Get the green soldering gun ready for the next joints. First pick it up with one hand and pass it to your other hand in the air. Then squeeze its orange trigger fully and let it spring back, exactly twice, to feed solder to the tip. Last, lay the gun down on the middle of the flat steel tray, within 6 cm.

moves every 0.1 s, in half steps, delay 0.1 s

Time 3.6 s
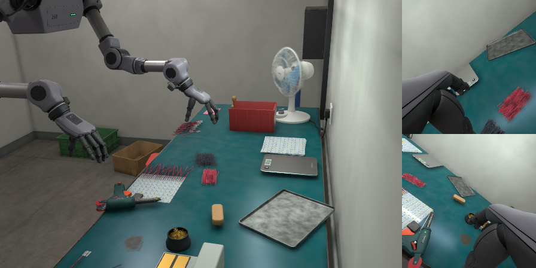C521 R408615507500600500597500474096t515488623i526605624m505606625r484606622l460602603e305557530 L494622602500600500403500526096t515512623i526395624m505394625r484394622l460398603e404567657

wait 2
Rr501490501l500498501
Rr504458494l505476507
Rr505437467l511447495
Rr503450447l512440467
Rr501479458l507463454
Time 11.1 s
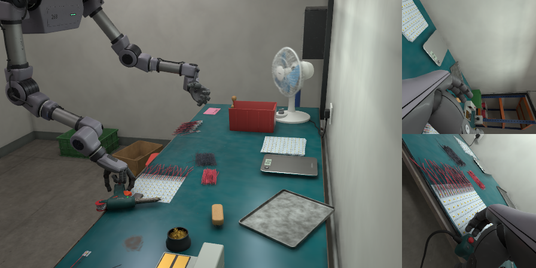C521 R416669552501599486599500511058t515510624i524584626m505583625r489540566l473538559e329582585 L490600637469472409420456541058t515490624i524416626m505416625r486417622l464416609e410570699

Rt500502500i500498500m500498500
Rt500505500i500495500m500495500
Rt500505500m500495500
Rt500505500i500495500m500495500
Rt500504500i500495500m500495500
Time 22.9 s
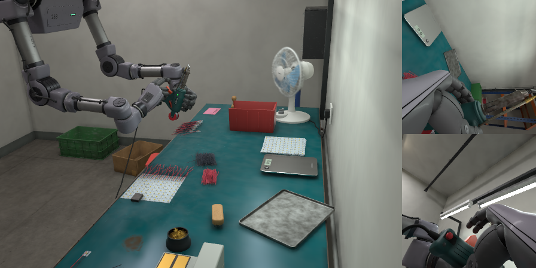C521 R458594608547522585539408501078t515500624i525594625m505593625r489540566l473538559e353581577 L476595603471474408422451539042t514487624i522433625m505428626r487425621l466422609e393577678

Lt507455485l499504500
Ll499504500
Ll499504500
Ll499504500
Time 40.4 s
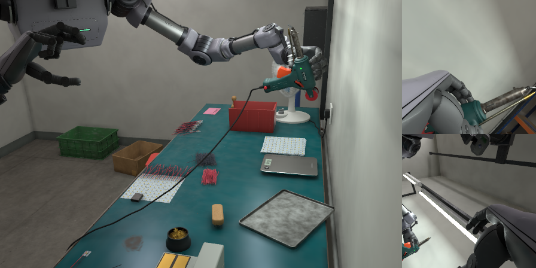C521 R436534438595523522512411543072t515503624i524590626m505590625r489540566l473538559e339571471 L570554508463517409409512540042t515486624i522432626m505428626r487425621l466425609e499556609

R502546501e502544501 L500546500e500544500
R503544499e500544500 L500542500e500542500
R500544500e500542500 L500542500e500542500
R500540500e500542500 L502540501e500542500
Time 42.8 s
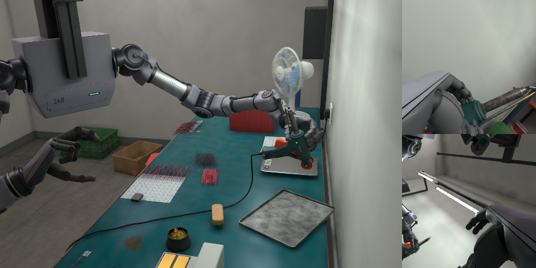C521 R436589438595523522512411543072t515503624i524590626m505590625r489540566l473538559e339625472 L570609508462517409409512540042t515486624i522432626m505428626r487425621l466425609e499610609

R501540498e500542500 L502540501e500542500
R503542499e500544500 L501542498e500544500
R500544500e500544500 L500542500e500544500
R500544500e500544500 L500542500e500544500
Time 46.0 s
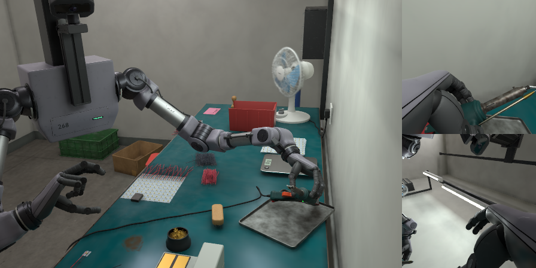C521 R436608438595523522512411543072t515503624i524590626m505590625r489540566l473538559e340645471 L575653503480573435410513542042t516486624i522432626m505428626r487425621l466425609e495637590

L494522472539502488500
L493524475539502488500
L493526475539500490500
L494526478539500490500t502455485r499506499
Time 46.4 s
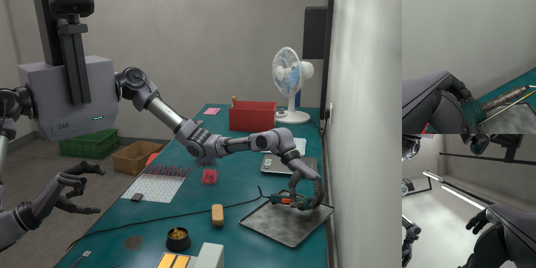C521 R436608438595523522512410543072t515503624i524590626m505590625r489540566l473538559e340645471 L574659498486589457411508545042t516486624i522432626m505428626r487425621l466425609e493637575

L496526479537500489500
L496524483534500490500
L495522485534502490500
L498518490527502492500
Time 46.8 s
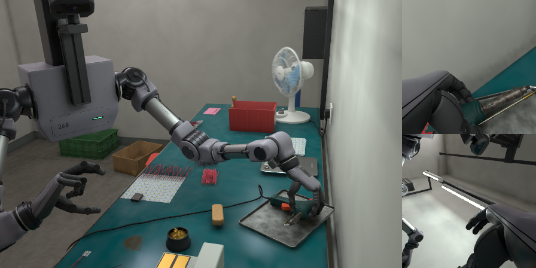C521 R436608438595523522512411543072t515503624i524590626m505590625r489540566l473538559e340645471 L573664495492598480411502546042t515486624i522432626m505428626r487425622l466425609e489634562

L499512491519500495500
L500506496510500498500
hold
hold
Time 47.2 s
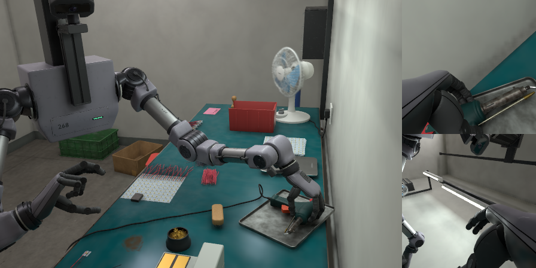C521 R436608438595523522512411543072t515503624i524590626m505590625r489540566l473538559e340645471 L573667494495600492412499547042t515486624i522432626m505428626r487425622l466425609e488631555

L500498500501500498500
hold
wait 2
L502502501
L502504501
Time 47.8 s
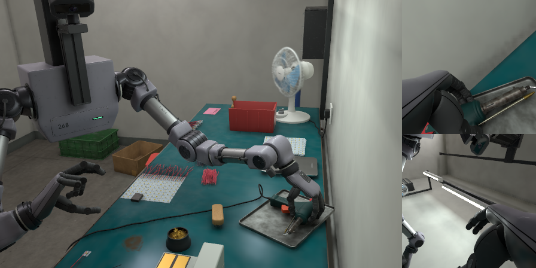C521 R436608438595523522512411543072t515503624i524590626m505590625r489540566l473538559e340645471 L573667494495600492412500547042t515486624i522432626m505428626r487425622l466425609e487631555

L500504500
L500504500
L500506500
L500498500t504455485r499506498l499503500
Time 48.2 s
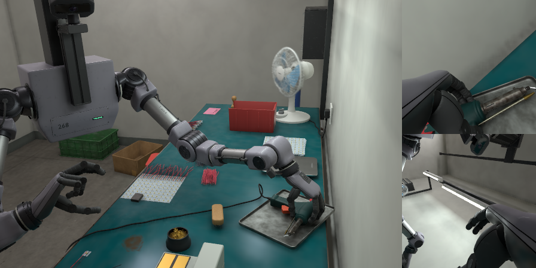C521 R436608438595523522512411543072t515503624i524590626m505590625r489540566l473538559e340645471 L573667494496600492411500547042t515486624i522432626m505428626r487425622l466425609e487631555

L499498502i499521493r499506498l499503500
Lr499506498l499503500
Lr499506499l499503500
Lr499506499l499503500
Lr499506499l499503500
L500500500t502468493i499515496m500511497r499504499l499502500
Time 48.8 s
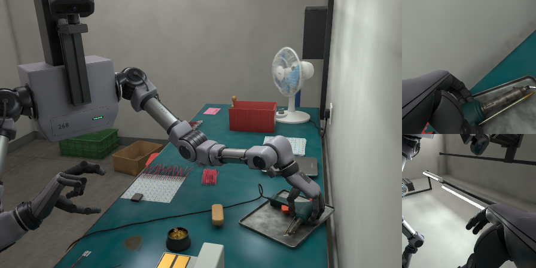C521 R436608438595523522512411543072t515503624i524590626m505590625r489540566l473538559e340645471 L573667494495600492412500547042t516486624i522432626m505428626r487425621l466426609e487631555

Lt500490499i500505499m500503499r500501500l500501500
L500498500t500501500i500499500m500499500r500499500l500499500
hold
L500498500i500499500m500499500r500499500l500498500
L500498500t500500499i500499500m500499500r500499500
L500496500t500502500i500497500m500497500r500497500l499496500
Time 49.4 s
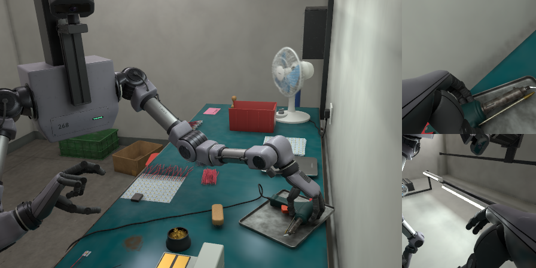C521 R436608438595523522512411543072t515503624i524590626m505590625r489540566l473538559e340645471 L573667494495600492412500547046t516489624i523430626m505426626r487424621l466424609e487631555

L500494500t500503500i501491500m500494500r499493500l499494500
L500492500t500504500i501489499m500492499r499490500l498493500
L500478500t500504500i501488499m500491499r499489500l498491500
L499458502t500506500i501489499m500490499r499489500l498491499
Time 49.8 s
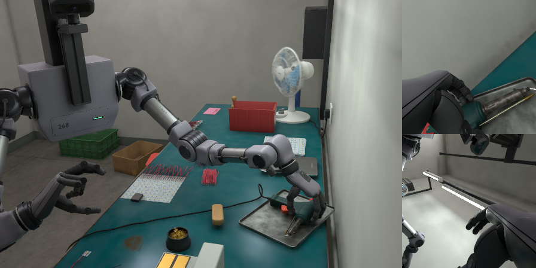C521 R436608438595523522512411543072t515503624i524590626m505590625r489540566l473538559e340645471 L573666494496600492412500547056t515492624i523422626m505420626r486417621l465418609e487631555

L494434508t500508500i501490500m500489500r499489500l498492498
L489418515t500506500i501492500l499494498
L485412522t500502500m500496500r500497500l499497499
L484416524l500501500
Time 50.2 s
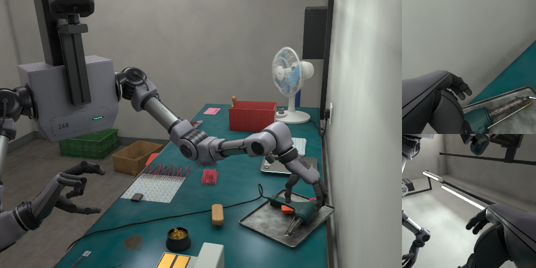C521 R436608438595523522512411543072t515503624i524590626m505590625r489540566l473538559e340645471 L572654496496600492412500547077t515500624i525408625m505407625r485403622l462407607e489630556

L485432522r500502500l500501501
L489454517r500503500
L494476510r500503500
hold
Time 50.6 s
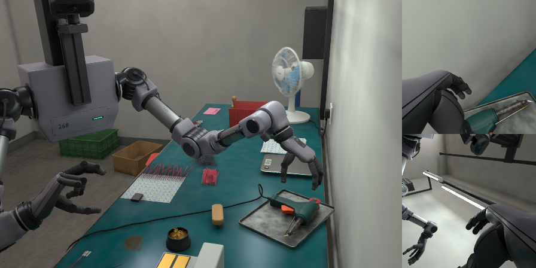C521 R436608438595523522512411543072t515503624i524590626m505590625r489540566l473538559e340645471 L569639500496600492412500547078t515500624i525407625m505406625r485405621l462407607e491629557

hold
hold
hold
hold
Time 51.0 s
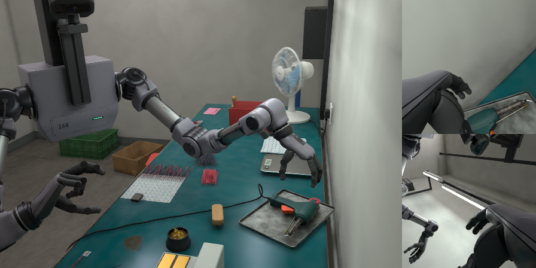C521 R436608438595523522512411543072t515503624i524590626m505590625r489540566l473538559e340645471 L569639500496600492412500547078t515500624i525407625m505406625r485406621l462407608e491629558

hold
hold
hold
hold
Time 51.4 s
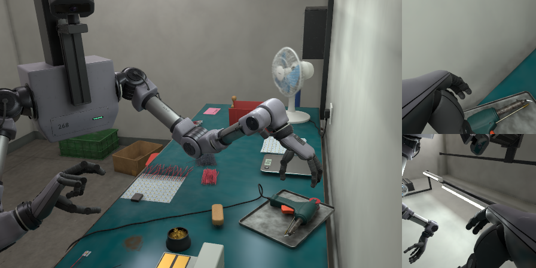C521 R436608438595523522512411543072t515503624i524590626m505590625r489540566l473538559e340645471 L569639500495600492412500547078t515500624i525407625m505406625r485406621l462407608e491629558

done
